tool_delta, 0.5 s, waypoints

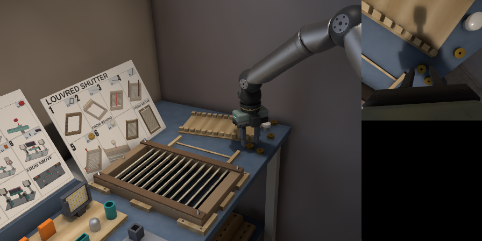R 193 629 1055, 1 100 0, 96 0 27, 38. Base. Camera 1459, -3 45 89, 100 8 0

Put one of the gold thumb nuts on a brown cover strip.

R500500516500501500500 B500500500
